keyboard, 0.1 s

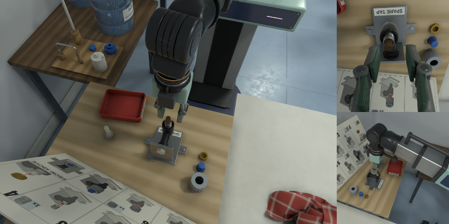R 14 464 290, 0 100 0, 96 0 -28, 35. Camera 617, 1 84 54, 100 -2 0

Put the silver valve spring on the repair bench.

> f8
